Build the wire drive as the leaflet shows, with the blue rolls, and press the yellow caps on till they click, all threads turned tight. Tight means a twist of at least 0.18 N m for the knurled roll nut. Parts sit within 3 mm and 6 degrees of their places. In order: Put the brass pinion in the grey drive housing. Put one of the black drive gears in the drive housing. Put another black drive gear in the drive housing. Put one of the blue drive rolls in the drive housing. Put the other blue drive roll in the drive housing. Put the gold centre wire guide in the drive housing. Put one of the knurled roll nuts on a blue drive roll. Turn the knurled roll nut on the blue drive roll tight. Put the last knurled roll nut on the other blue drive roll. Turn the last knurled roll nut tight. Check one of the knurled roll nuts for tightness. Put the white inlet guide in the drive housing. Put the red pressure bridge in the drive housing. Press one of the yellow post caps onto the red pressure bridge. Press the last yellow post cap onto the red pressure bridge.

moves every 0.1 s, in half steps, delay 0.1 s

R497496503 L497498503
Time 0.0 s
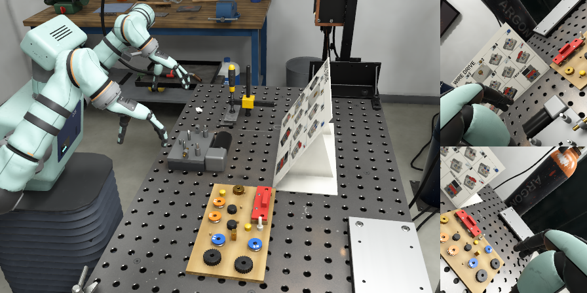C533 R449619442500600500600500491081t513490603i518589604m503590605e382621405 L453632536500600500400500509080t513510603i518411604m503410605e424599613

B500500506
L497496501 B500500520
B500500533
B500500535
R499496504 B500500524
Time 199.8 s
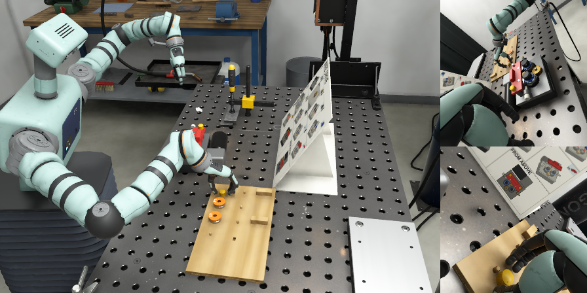C533 R490695486500600500600500501029t512519605i518560606m504560605e421664427 L453653595500600500464500593017t512482604i513439606m505464562e391630660

Rt500504500i500496500m500497500
Rt500507500i500494500m500495500
Ri500494500
Rt500506500i500494500m500495500
Rt500506500i500494500m500495500
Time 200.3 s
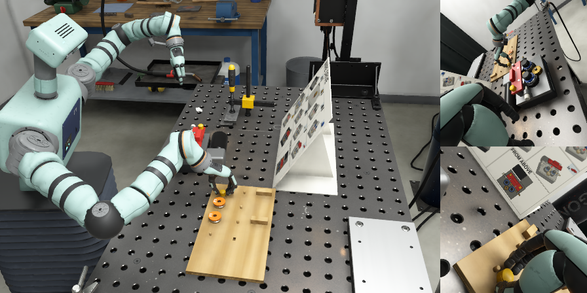C533 R490695486500600500600500501017t512525605i518554606m504556605e421664427 L453653595500600500464500593017t512482604i513439606m505464562e391630660

Rt500506500i500494500m500495500
Rt500501499i500499499m500495500
Rt501507498i499495498m500499499
Rt502515495i499490497m500497498
Rt503523491i499486495m500495497
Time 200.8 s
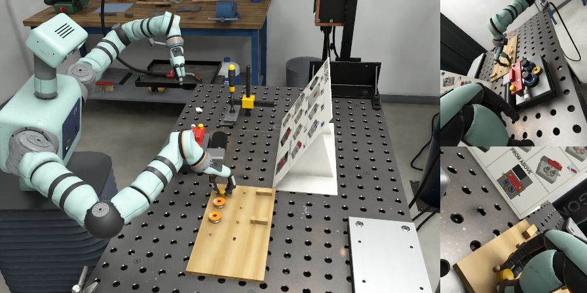C533 R490695486500600500600500501012t512527605i518551606m504551605e421664427 L453653595500600500464500593017t512482604i513439606m505464562e391630660

R498494499t503523491i499484494m500494497
R498476499
R497456503t502520492
R487436519
R479422535
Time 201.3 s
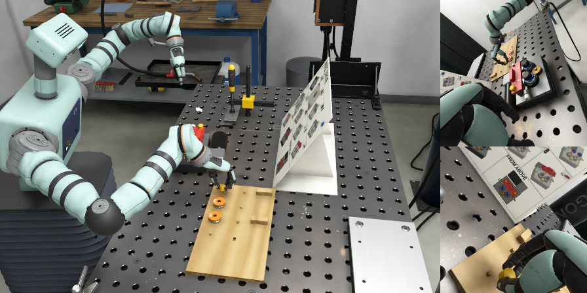C533 R489688487500600500600500501009t513529604i518551606m503551605e422661427 L453653595500600500464500593017t512482604i513439606m505464562e391630660

R473416546
R468420556
R460440571
R455464582
R453482587
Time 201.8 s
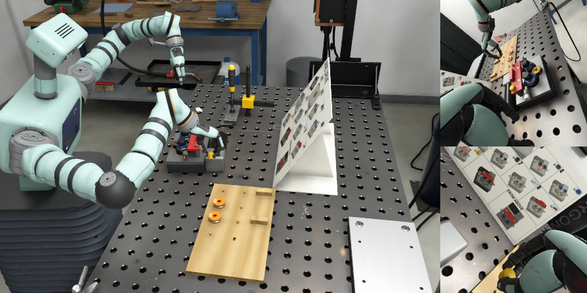C533 R481670503501600500600499501009t512529604i518551606m503551605e428648435 L453653595500600500464500593017t512482604i513439606m505464562e391630660

R453492585e530482561
R459500568e522490552
R470504551e515494541
R481506529e510502527
R488508515
